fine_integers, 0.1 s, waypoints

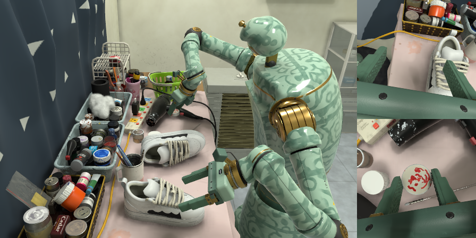R 497 -152 121, 36 -28 -89, -63 -78 -1, 46. L 470 452 204, 86 -9 -50, -10 -99 0, 91. Camera 509 1079 770, -2 -87 -49, -100 1 2
49743,-15168,12117,27512,-9772,6688,4643,47019,45219,20437,26744,-1394,15435,9056

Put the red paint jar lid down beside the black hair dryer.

49224,-15595,5048,25888,-12475,6289,3653,47017,45249,20309,26745,-1393,15431,9056
